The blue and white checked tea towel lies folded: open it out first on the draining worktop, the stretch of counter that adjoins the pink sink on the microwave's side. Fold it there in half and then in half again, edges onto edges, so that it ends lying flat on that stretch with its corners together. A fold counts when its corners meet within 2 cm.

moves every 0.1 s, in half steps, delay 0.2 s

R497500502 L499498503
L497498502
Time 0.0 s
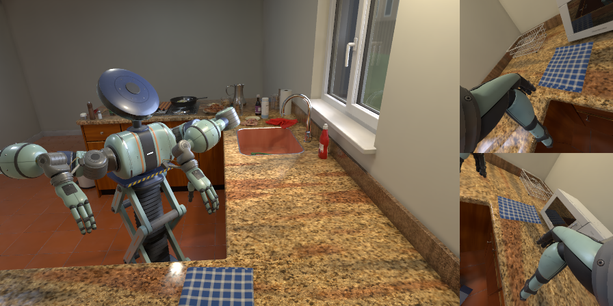C523 R376641448501600500573499431096t515488623i521606624m504606625r487607622e276604491 L468649478500600499428500569096t515512623i521394624m504394625r487393622e493591567

L495500503499500503500
L490504503499498507500
R495498503 L489506504500496512500
L484508504500496516500e504514495
L480510505500494521500e502510496
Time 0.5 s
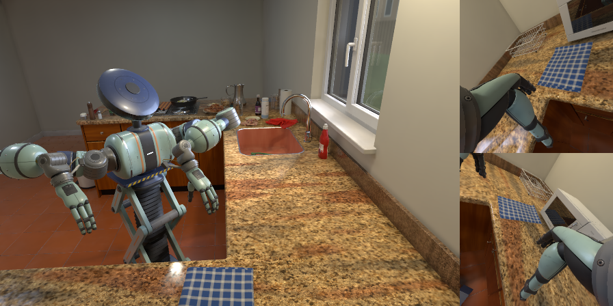C523 R376641448501600500573500431096t515488623i521606624m504606625r487607622e276603491 L467650478497600499427498569096t515512623i521394624m504394625r487393622e493592567

L476510507500492525500e505516497
L472510507501490530500e510522497
L468508504502488536500e510524497
L465506504501486538500e510524497
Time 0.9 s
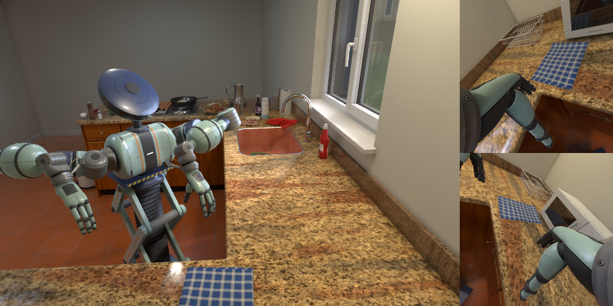C523 R376641448501600500573500431096t515488623i521606624m504606625r487607622e276604491 L463652479482598499425487565096t515512623i521394624m504394625r487393622e494592568

L461506504501482543500e511526499
L458498503502480547500e512526500
L459492500504478551500e512526500
L459486496503474554500e513530499
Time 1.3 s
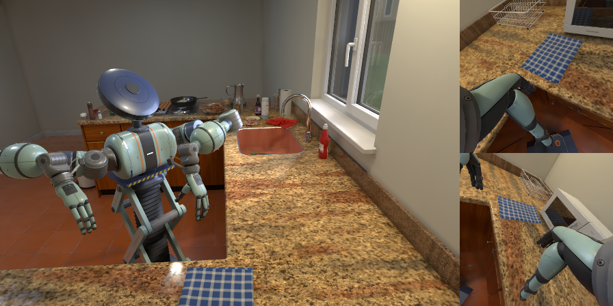C523 R376641448501600500573500431096t515488623i521606624m504606625r487607622e276603491 L454654479454589497426464557096t515512623i521394624m504394625r487393622e496595570

L458480494503472558500e514532501
L461472492504470560500e514530504
L470462487506466563500e514532504
L476454482508464567500e514538501
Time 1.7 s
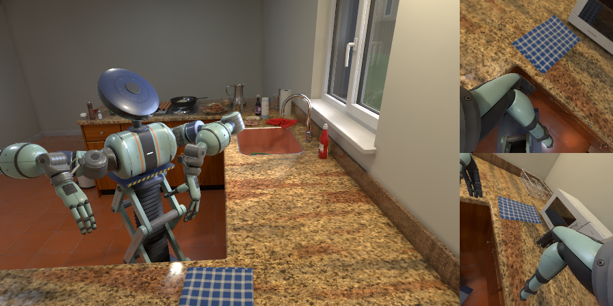C523 R376641448501600500573500431096t515488623i521606624m504606625r487607622e276603491 L444650478423563487438434542096t515512623i521394624m504394625r487393622e499598572

L485448478511462567500e513534502
L495444475512460569500e514536504
L508442470513458571500e514540504
L523438468515456574500e514540504
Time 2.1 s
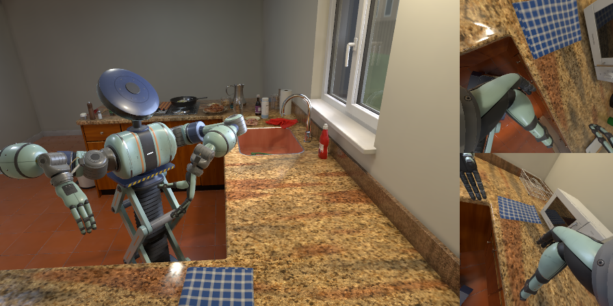C523 R376641448501600500573500431096t515488623i521606624m504606625r487607622e276603491 L439639473409521465470407523096t515512623i521394624m504394625r487393622e502602575

L538440467518454575500e513536506
L554444465520454576500e512538505
L568452466521456578500e511542503
L581460468522454579500e511540507
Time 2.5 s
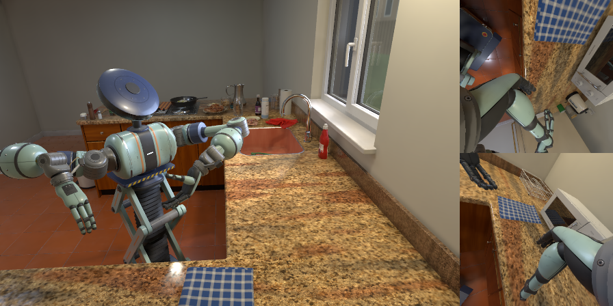C523 R376641448501600500573500431096t515488623i521606624m504606625r487607622e276603491 L445624464426479436520402510096t515512623i521394624m504394625r487393622e505606578

L592468471522454579500e509538504
L601478472524454578500e507534505
L609488477525452580500e505530501
L615500480525450580500e502520496
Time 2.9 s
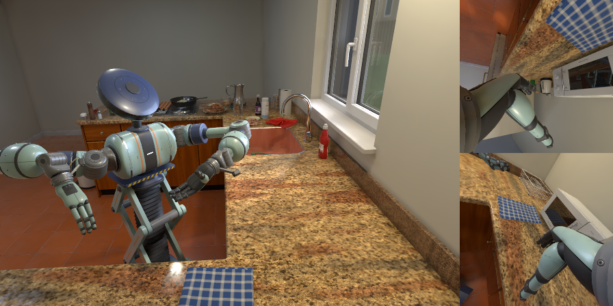C523 R376641448501600500573500431096t515488623i521606624m504606625r487607622e276603491 L465615455474461412570429511096t515512623i521394624m504394625r487393622e508612582

L617512487527450579500e501516497
L614522495527450579500
L610534504527448579500
L602542513526448577500
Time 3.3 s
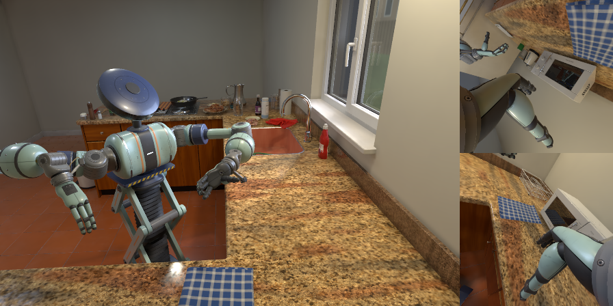C523 R376641448501600500573500431096t515488623i521606624m504606625r487607622e276604491 L493616450528481406592476533096t515512623i521394624m504394625r487393622e510615585

L588552521526452575500
L572558530525454573500e496494489
L560560537525454569500e497502490
L547564542526458566500
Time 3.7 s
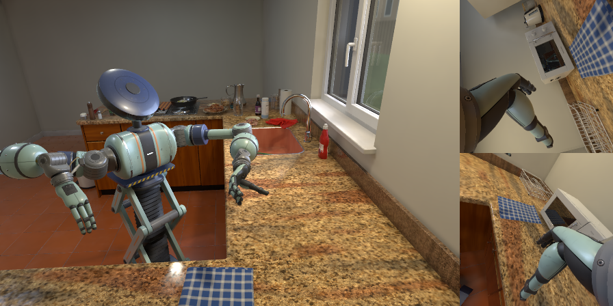C523 R376641448501600500573500431096t515488623i521606624m504606625r487607622e276604491 L515625452559520422577514562096t515512623i521394624m504394625r487393622e510616587

L534560543524460562500
L521556545521462557500
L511552547521464553500
L502546545520468551500e496502484
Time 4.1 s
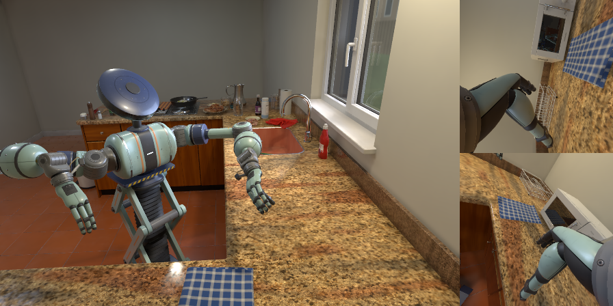C523 R376641448501600500573500431096t515488623i521606624m504606625r487607622e276603491 L530643462556569454534532589096t515512623i521394624m504394625r487393622e511615589

L496540541519472545500
L494534538518474540500
L490528535516476537500
L487522533513480532500
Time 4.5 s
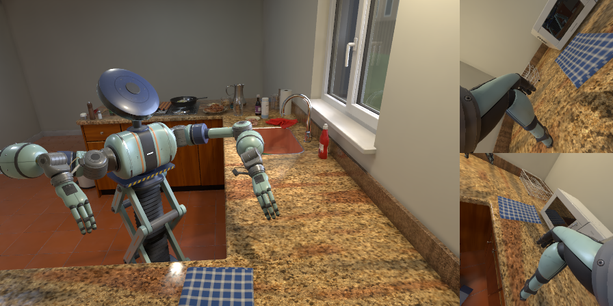C523 R376641448501600500573500431096t515488623i521606624m504606625r487607622e276603491 L530654472533592478499524597096t515512623i521394624m504394625r487393622e511615590

L487518530513484527500e495504480
L489514525512486521500
L489508520509488516500
L490506515505492513500
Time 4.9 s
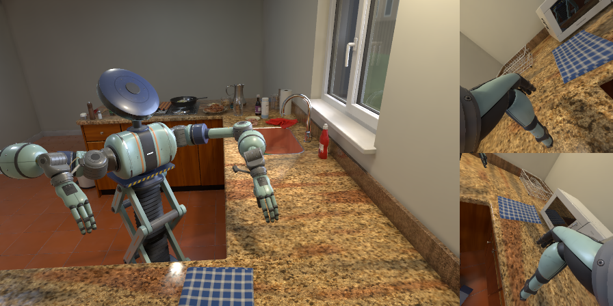C523 R376641448501600500573500431096t515488623i521606624m504606625r487607622e276603491 L528660479511599492479510597096t515512623i521394624m504394625r487393622e511615591

L493502511503496510500
L495500507502498503500
hold
hold
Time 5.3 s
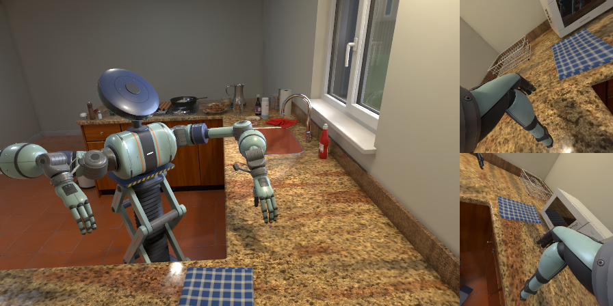C523 R376641448501600500573500431096t515488623i521606624m504606625r487607622e276603491 L526662483501600497472503596096t515512623i521394624m504394625r487393622e511615592

hold
hold
hold
L496496505
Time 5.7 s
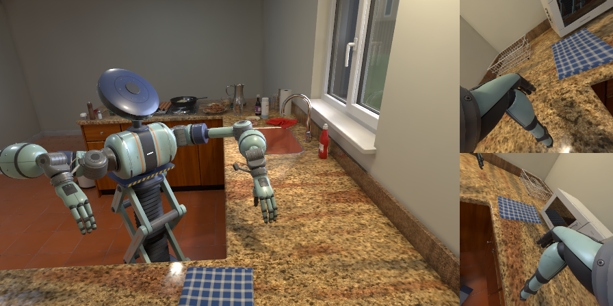C523 R376641448501600500573500431096t515488623i521606624m504606625r487607622e276603491 L526662483501600498472502596096t515512623i521394624m504394625r487393622e511615592

hold
L495496503
hold
hold
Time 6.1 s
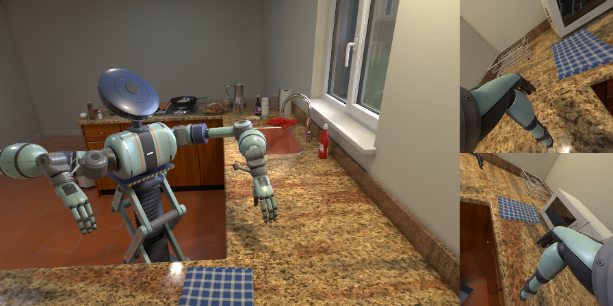C523 R376641448501600500573500431096t515488623i521606624m504606625r487607622e276603491 L526662483501600498472502596096t515512623i521394624m504394625r487393622e511614592

R535508496500494500500t500502501i500498501m500497500r500497500 Lt500498501i500502501m500503500r500503500
R574518492500486500500t500506501i500494501m500494500r500494500 Lt500494501i500506501m500506500r500506500
R579522489498486501500t500509501i500491501m500491500r500491500 Lt500491501i500509501m500509500r500509500
R567520489498488501500t500511501i500490500m500489500r500490500 Lt500489501i500510500m500511500r500510500
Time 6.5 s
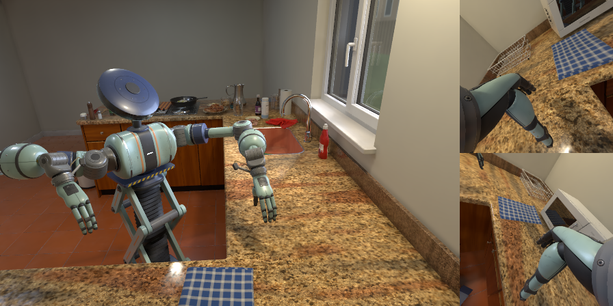C523 R379641448501600500574499433096t515488623i521605624m504606625r487606622e278605486 L525661483501600498472502596096t515512623i521395624m504394625r487394622e511614592

R563516494499490498500t500511500i500490500m500489500r500489500e613638383 Lt500489500i500510500m500511500r500511500
R575518494499488498500t500511500i500490500m500489500r500489500e636644395 Lt500489500i500510500m500511500r500511500
R595520492499482498500t500511500i500489500m500489500r500489500e656624411 Lt500489500i500511500m500511500r500511500
R605522491500482500500t500511500i500489500m500489500r500489500e655594432 Lt500489500i500511500m500511500r500511500
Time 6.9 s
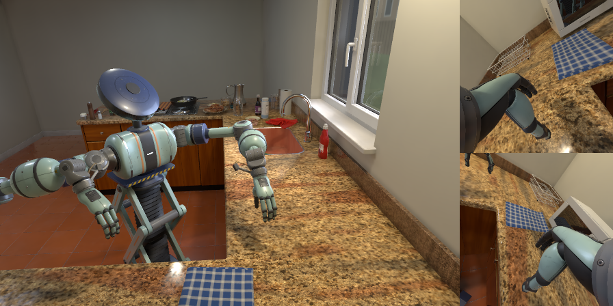C523 R397646445501600500580499439078t515500625i521593625m504594625r488594622e295623463 L526662483501600498472502596078t515500625i521407625m504406625r488406622e511614592

R607524490498482501500t500511500i500489500m500489500r500489500e642566454 Lt500489500i500511500m500512500r500511500
R605524491497482499500t500501500i500499500m500497500r500494500 Lt499500500i500501500m500503500r500506500
R602520493498482497500t500507499i500496499m500498499r500495500 Lt500493499i500504499m500502499r500506500
R601520491499484498500t500499500i500499500m500499500r500499500 Lt500501500i500501500m500501500r500501500
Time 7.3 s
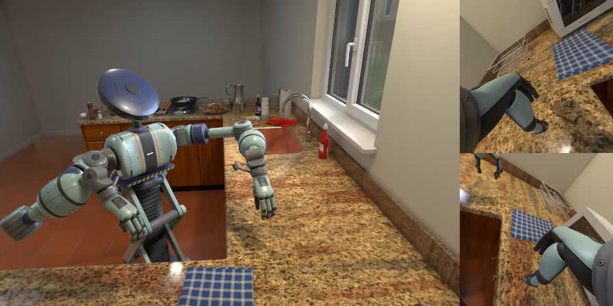C523 R416650443501600501586500448055t515512625i521581625m504582625r488582622e323642449 L526662483501600498472502596055t515488625i521419625m504418625r488418622e511615592

R602522490499484498500t500503500i500495500m500495500r500497500 Lt500497500i500505500m500505500r500503500
R604524489499482498500t500503500 Lt500497500
R604524489498482497500t500509499i500496500m500498500 Lt501487498i500506499m500502499
R601522488498484497500t501521496i500490498m500496499 Lt500499500i500501500m500501500
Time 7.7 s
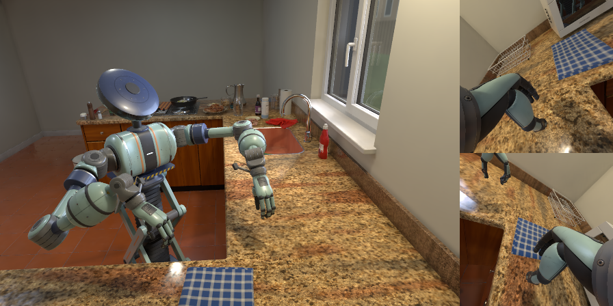C523 R442656440501600500592499461046t515516624i521577625m504577625r488576622e346649446 L525662483501600498472502596046t515484624i521423625m504423625r488424622e511614592

R601520488498484497500t500500501i500499500m500499500 Lt500501500
R603520487498484497500t500495501 Lt499504501
R603522487499484498500i500505501
R601522488499484498500
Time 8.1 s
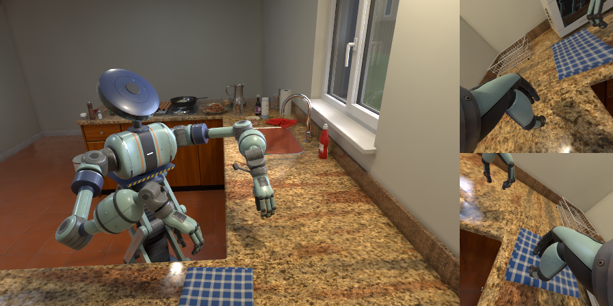C523 R462661437501600500596499472027t515529623i521569624m504573625r488575622e366650448 L526662483501600498472502596036t515478624i521427625m504426625r488425622e511614592

R599522487500484496500
R588528489500486496500
R576536491498488497500
R552542494498492497500
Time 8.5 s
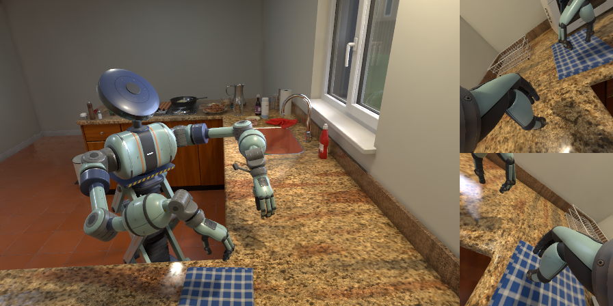C523 R486666435501600500599500485038t515520624i521573625m504573625r488575622e387647454 L526662483501600498472502596039t515480624i521426625m504426625r488425622e511614592

R521550497498496497500
R499540498
R494518501
hold
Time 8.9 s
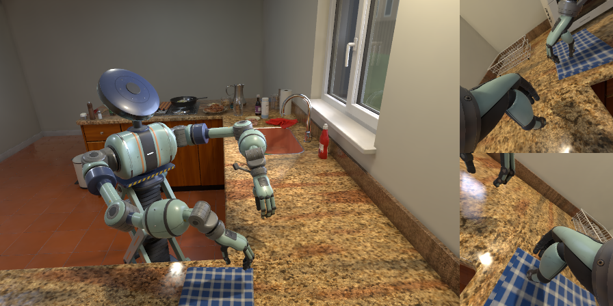C523 R501677433501600500600499493039t515520624i521574625m504573625r488575622e399645461 L526662483501600498472502596039t515480624i521426625m504426625r488425622e511614592

hold
hold
hold
hold
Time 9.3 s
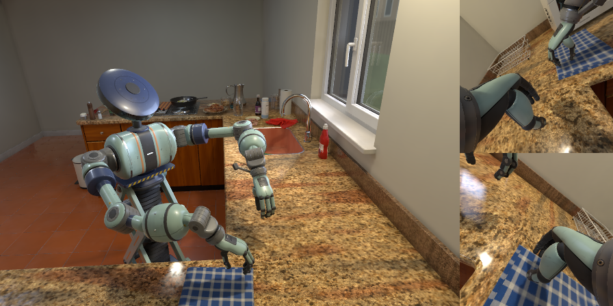C523 R501679433502600500600498493039t515520624i521574625m504573625r488575622e399647462 L525662483501600498472502596039t515480624i521426625m504426625r488425622e511614592

R493496504
hold
R494496506
hold
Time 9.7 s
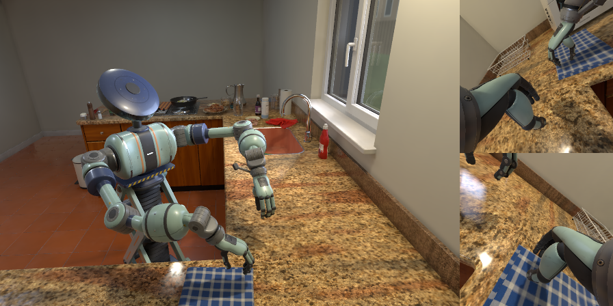C523 R501679433502600500600498493039t515520624i521574625m504573625r488575622e399647461 L525662483501600498472502596039t515480624i521426625m504426625r488425622e511614592

hold
R499514503
R505530501
R509536504
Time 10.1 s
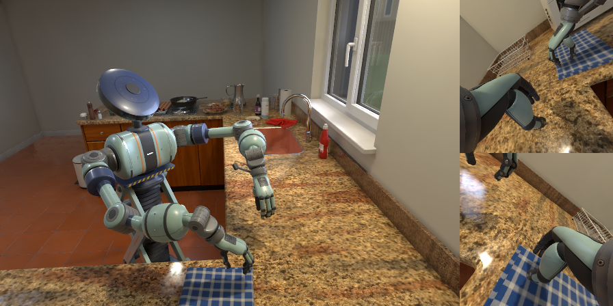C523 R501679433502600500600498493039t515520624i521574625m504573625r488575622e399647461 L525662483501600498472502596039t515480624i521426625m504426625r488425622e511614592

R505532504
R500520504
hold
hold
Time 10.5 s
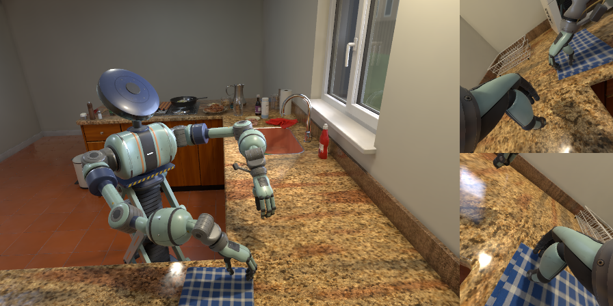C523 R504687433502600500600498493039t515520624i521574625m504573625r488575622e401649464 L526662483501600498472502596039t515480624i521426625m504426625r488425622e511614592

hold
hold
hold
R491498505
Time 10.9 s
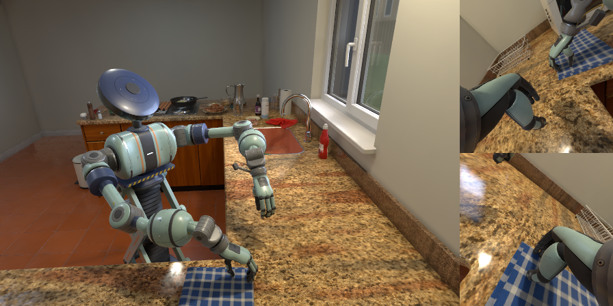C523 R504688433502600500600498493039t515520624i521574625m504573625r488575622e402649464 L525662483501600498472502596039t515480624i521426625m504426625r488425622e511614592

R492500507
R494500506
R494498506
hold
hold
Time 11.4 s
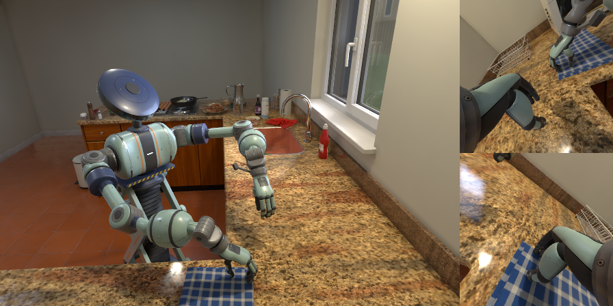C523 R504688433502600500600498493039t515520624i521574625m504573625r488575622e402649464 L525662483501600498472502596039t515480624i521426625m504426625r488425622e511614592

hold
R493498504
hold
R494498506
R494500506
hold
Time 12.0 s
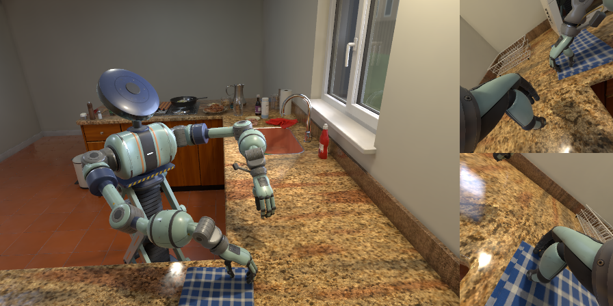C523 R504689432502600500600498493039t515520624i521574625m504573625r488575622e402649464 L525662483501600498472502596039t515480624i521426625m504426625r488425622e511614592

R492498507
hold
Rm500501500
hold
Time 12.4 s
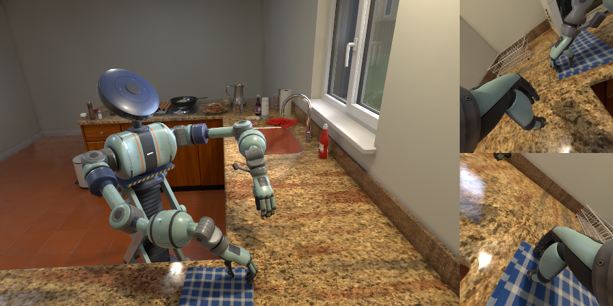C523 R504689433502600500600498493039t515520624i521574625m504573625r488575622e402650464 L525662483501600498472502596039t515480624i521426625m504426625r488425622e511614592

hold
R494498506
hold
R494500506m500501501
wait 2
R492500507
R493500516500496500500
R494500526500492500500t500499500
R493500536500488500500
R493500541502488499500i500501500
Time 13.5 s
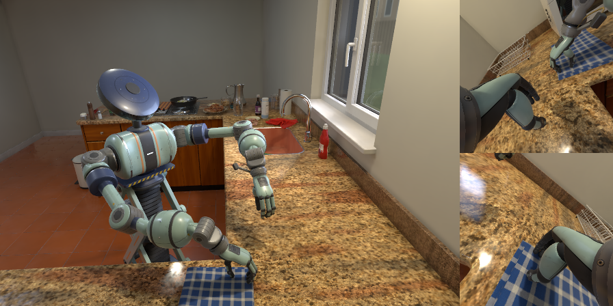C523 R504689433502600500600498494039t515520624i521574625m504574625r488575622e401650464 L525662483501600498472502596039t515480624i521426625m504426625r488425622e511614592

R495502544503486501500
R495502544501486502500i501501501
R495502540500488500500
R495502531500490500500
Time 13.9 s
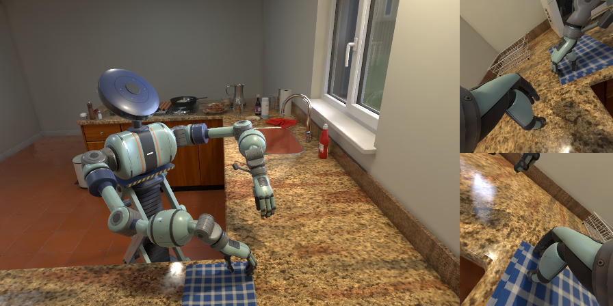C523 R504689440502600500600497503039t515520624i521574625m504574625r488575622e400653464 L525662483501600498472502596039t515480624i521426625m504426625r488425622e511614592

R495502519
Ri500501500
R497502506
hold
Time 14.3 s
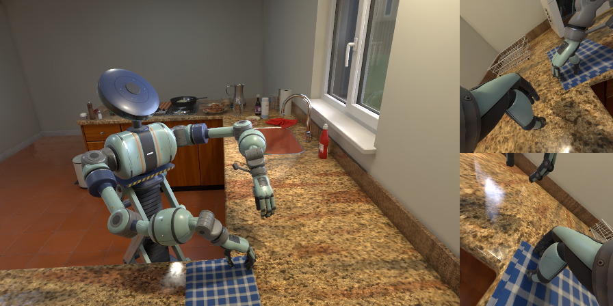C523 R504689446503600500599497510039t515520624i521574626m504574626r488575622e399655464 L525662483501600498472502596039t515480624i521426625m504426625r488425622e511614592

hold
Rm500502500
R496500505
Rt501499501i500502500
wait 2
Rt501502500i500498500m500499500r500498500
Rt500505500i500495500m500495500r500495500
Rt500507500i500494500r500495500
Ri500494500m500495500r500495500
R496500505t500507499i500494500m500495500r500495500
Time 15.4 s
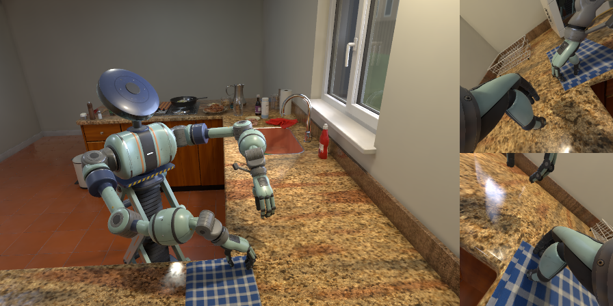C523 R504689446502600500599498510038t515521625i521573626m504574625r488574622e399654465 L525662483501600498472502596039t515480624i521426625m504426625r488425622e511614592

Rt500507499i500494500m500495500r500495500
Ri500493499m500495500r500495500
Rt500504500i500493500m500495500r500495500
Rt500504500i500494500m500495500r500495500
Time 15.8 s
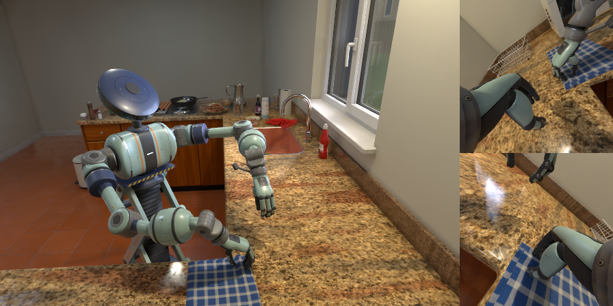C523 R504689446502600500599498510026t515527625i521567626m504568625r488567622e399654465 L525662483501600498472502596039t515480624i521426625m504426625r488425622e511614592

Rt500504500i500494500m500495500r500495500
Rt500505500i500492499m500495500r500495500
R495500503t500505500i500492499m500495500r500495500
Rt500506500i500492499m500495500r500494500
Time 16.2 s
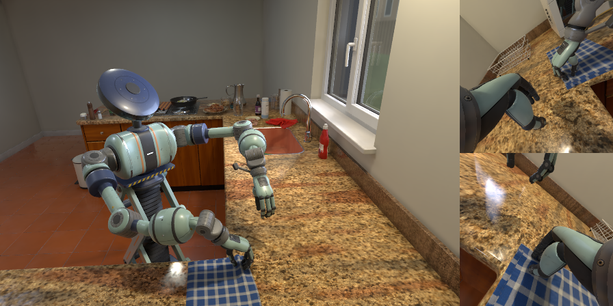C523 R504689446503600500599497510014t515532625i521561626m504561625r488560622e399654465 L525662483501600498472502596039t515480624i521426625m504426625r488425622e511614592

Rt500507499i500492499m500494500r500494500
Rt500508499i500495499m500494499r500494500
Rt501504499i500497499m500493499r500494500
Rm500493499r500495499
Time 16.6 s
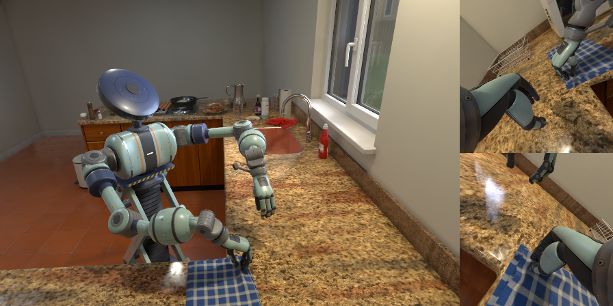C523 R504689446503600500599497510007t514534626i521556627m504557626r488554622e399654465 L525662483501600498472502596039t515480624i521426625m504426625r488425622e511614592

R496500505m500493499
Rt501507498i500496499m500497499
Rt502519494i499490496m501496497r500499500
Rt503531488i498484493m501493495
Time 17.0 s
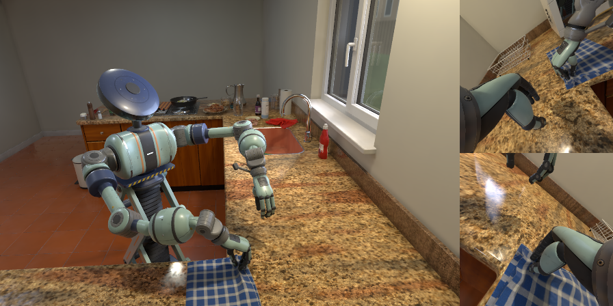C523 R504689446502600500599498510005t514533626i521554626m504552626r487548621e400654465 L525662483501600498472502596039t515480624i521426625m504426625r488425622e511614592

Rt505538482i498480490m501490494
Ri499481491
Rt506534483
hold
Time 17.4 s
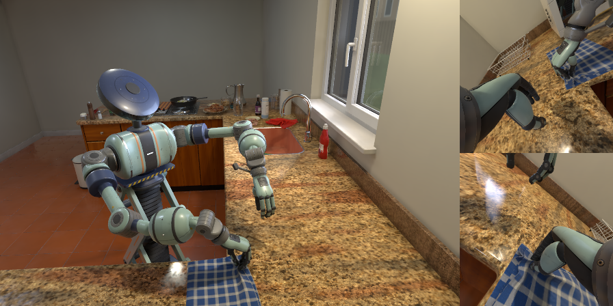C523 R504689446502600500599498510000t514538625i520552625m504551625r487547621e400654465 L525662483501600498472502596039t515480624i521426625m504426625r488425622e511614592

hold
R483482491
R469466478
R465456471
R463454471
